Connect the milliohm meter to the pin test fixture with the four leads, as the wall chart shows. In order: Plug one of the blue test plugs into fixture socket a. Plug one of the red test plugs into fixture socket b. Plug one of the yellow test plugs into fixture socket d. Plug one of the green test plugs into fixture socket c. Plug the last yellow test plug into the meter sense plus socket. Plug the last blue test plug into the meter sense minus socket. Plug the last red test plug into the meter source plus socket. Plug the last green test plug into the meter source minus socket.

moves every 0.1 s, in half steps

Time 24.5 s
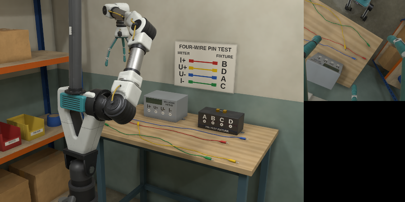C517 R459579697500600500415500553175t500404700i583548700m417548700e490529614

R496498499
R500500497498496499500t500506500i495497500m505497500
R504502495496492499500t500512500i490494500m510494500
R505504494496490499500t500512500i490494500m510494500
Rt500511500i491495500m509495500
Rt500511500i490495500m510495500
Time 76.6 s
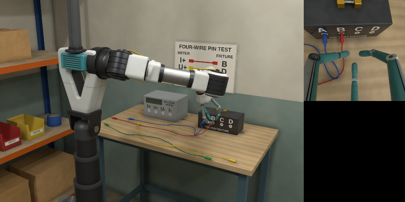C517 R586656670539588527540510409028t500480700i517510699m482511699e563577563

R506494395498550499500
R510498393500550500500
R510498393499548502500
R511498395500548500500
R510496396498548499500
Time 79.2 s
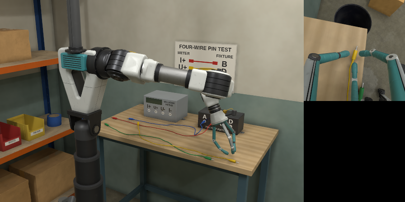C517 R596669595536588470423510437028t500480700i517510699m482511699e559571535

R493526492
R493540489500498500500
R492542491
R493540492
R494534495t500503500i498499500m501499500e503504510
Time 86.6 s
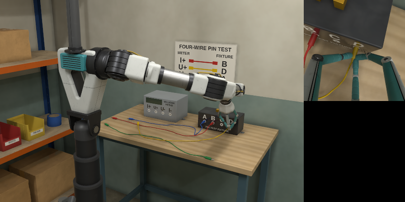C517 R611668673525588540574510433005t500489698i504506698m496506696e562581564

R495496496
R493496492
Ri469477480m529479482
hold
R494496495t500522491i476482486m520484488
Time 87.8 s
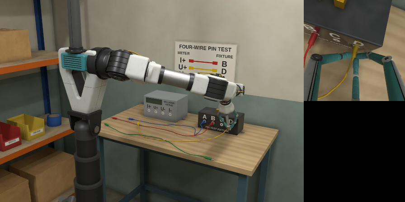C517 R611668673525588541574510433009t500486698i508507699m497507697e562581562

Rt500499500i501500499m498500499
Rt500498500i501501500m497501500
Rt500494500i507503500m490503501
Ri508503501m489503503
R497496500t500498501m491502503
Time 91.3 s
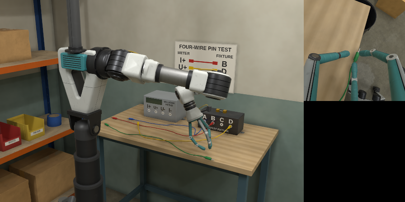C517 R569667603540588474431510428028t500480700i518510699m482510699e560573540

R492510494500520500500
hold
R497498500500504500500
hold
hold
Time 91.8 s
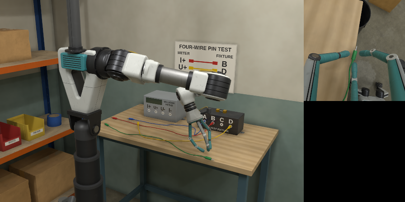C517 R568669602537588471425510435028t500480700i518510699m482510699e560575541

R500500497504496508500t500497500i502501500m498501500
R502504494511492516500t500496500i503502500m496502500
R506506489514486524500i503502500m497502500
R507506485518484529500
R509506485520484533500
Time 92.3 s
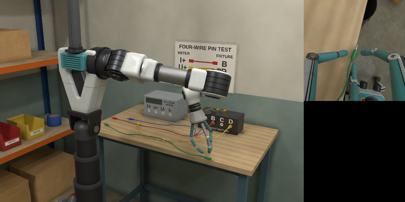C517 R568670601526594480429505430036t500476700i521512699m479512699e558570534

R509508485520484533500
R509508485521484532500
R511508486521484532500
R510508487521484529500
R507510491518486526500
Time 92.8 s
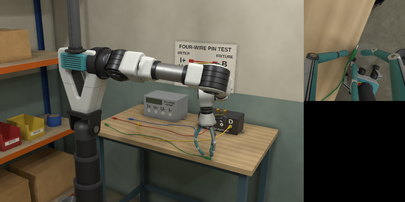C517 R569673599506600495437500423036t500476700i521512699m479512699e554563523

R504516495514490518500
R500524497
R498528499
R496524499t500503500i498499500m502499500
R497516500t500505500i496498500m504497500
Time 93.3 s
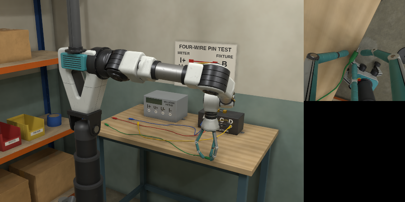C517 R570678599499600500439500421033t500478700i520512699m480512699e554563522

R496510499t500505500i496498500
Rt500505500i496497500m504498500
Rt500505500i496497500m504498500
Rt500505500i496498500m504498500
Rt500505500i496498500m504498500
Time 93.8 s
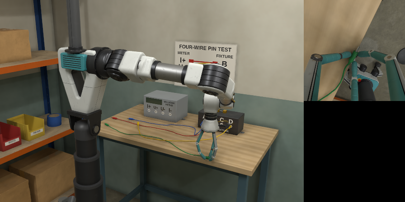C517 R570679599500600500439500421019t500484700i514508699m486508700e554563522

R497500498t500501500i496498500m504497500
Ri496497500m500499500
Rt500507497i494496497m506496497
Rt500514495i488492494m513492494
Rt500519493i483488491m519488491
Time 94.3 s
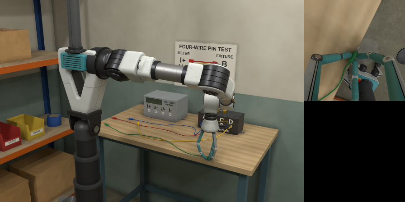C517 R570679599500600500439500421010t500486699i507507698m493507697e554563522

Ri487488494m514488494
Rt500517494i487489494m513489494
hold
hold
R498496503
R501494508
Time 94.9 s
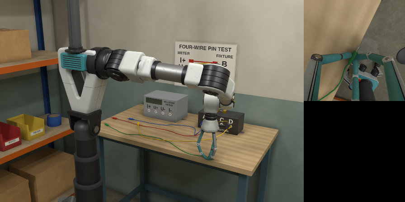C517 R570679599500600500439500421007t500486699i505506697m496507697e554563522

R508494519
R517494531
R522496540
R526498545
R520498539
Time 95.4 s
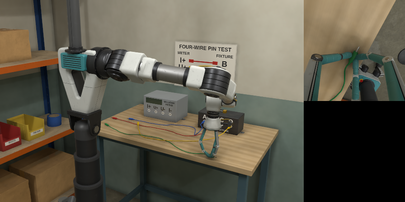C517 R574679606499600500439499421007t500486699i505506697m496507697e556567527

R513498528
R506498515
hold
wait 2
Rt500516495m512489494
Rt500511497i493493497m506493497
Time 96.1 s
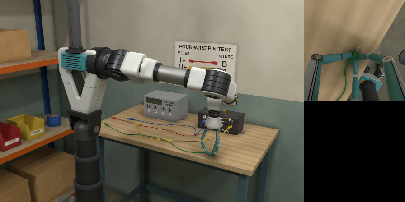C517 R575679609500600500439500421007t500486699i505506697m496507697e557569530

R497496498t500501499i504499500m495499500
Rt500494500i511503502m488503502
Rt500493501i513504503m487503503
R497496500t500494501i512504503m488504503
Rt500498501i504501501m496502501
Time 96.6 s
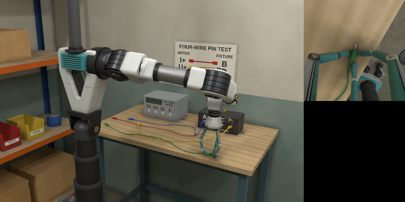C517 R575679608500600500439500421030t500479700i518510700m481511700e557569530

Rm500501500
Rt500501500m502499500
Ri499500500
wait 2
R496488499
R496476499
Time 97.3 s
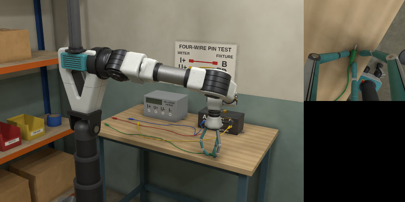C517 R575678608500600500439500421028t500479700i518510700m483510700e557569530

R497458500500500497500
R494448501498500493500
R492448504492498484500
R487458507488498473500
R484474511483496464500
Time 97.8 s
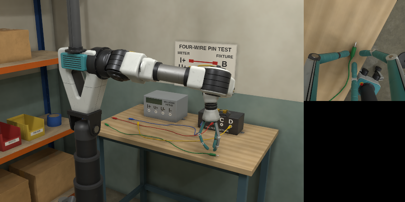C517 R575670609509599496440502420028t500479700i518510700m483510700e557567529

R483488512481496460500
R483496515479494456500e518524552
R485498513482496455500
R486498512484496459500
R488498509486498469500
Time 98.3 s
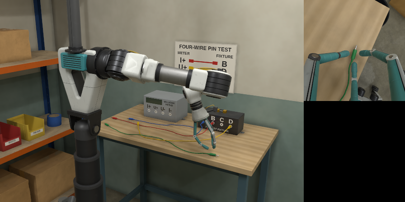C517 R574669611538591484444509418028t500479700i518510700m483510700e560571538

R491498505492498481500
hold
hold
hold
hold
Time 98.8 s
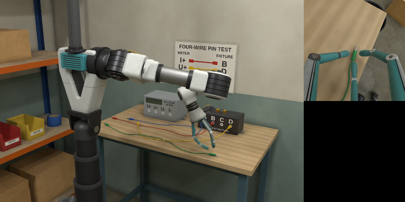C517 R574669611543589482445510417028t500479700i518510700m483510700e560574542

R495514496498500499500
R495528494
R495542491
R493544492
R495540494
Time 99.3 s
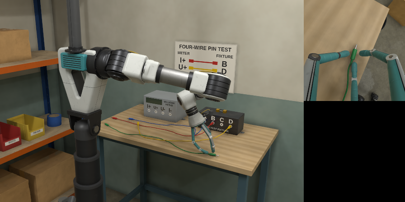C517 R574675610543588481445510417028t500479700i518510700m483510700e560576543

R495534496t500504500i497498500m503498500
R497524498t500506500i495497500m505497500
R497518498t500506500i495497500m503498501
R498514499t500506500i495497500m501499502
Rt500501500i495497500m500499502
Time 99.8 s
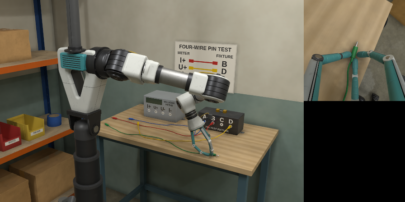C517 R573679610543588482445510417011t500485700i511507700m495506697e560577544

R500510497i495497499m499498502
R501508496t500500499i495497499m494500502
Rt500503499i498499499m496500502
Rt500515495i486492494m509492496
Rt500526490i472484486m523484489
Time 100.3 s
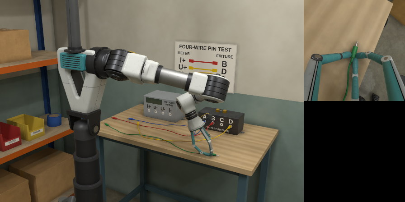C517 R573679610544588482445510417006t500485699i507505699m497505697e560578544

Rt500534485i464478478m532479481
Rt500532486i465478479
Rt500531487m529478482
hold
hold
R498498496
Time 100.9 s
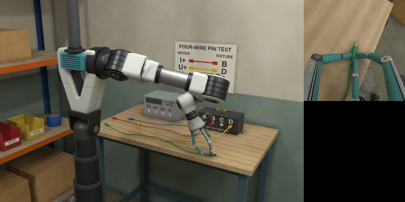C517 R574680610544588482445510417004t500487698i506505699m499505696e560578544

R498490496497498500500
R499474502497492500500
R501456511500484500500t500527489i469479482m525479485
R505438526500472500500t500522493i476483487m518483490
R511428541501462498500
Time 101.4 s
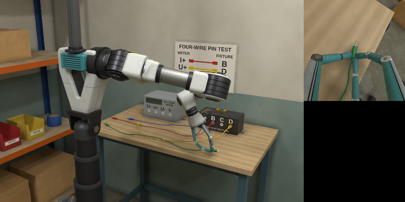C517 R575673612545588486454509412005t500486699i507504699m498505696e560575542

R518426562500454500500t500522492
R522434576500452500500
R525448588500452500500
R529464593501452498500
R530480595501450498500
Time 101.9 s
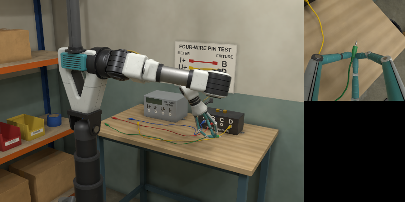C517 R580662630547588501486509401005t500486699i507504699m498504697e561573544

R530488595501450498500
R530494595501450498500
R530496595501452498500i476483487m518482489e507500531
R533498594501452498500
R533498594501452498500
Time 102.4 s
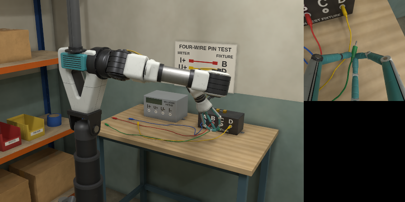C517 R587662650544588517520509402005t500486699i507504699m498504696e562574551

R533504591503450500500t500524491i475482486m520481488
R532508589503450500500t500523491i477483487m518482489
R529516576503450500500t500526490i473481485m522480487
R526522564501452498500t500524491i475482486m520481488
R523526546501452498500t500526490i473481485m522480487
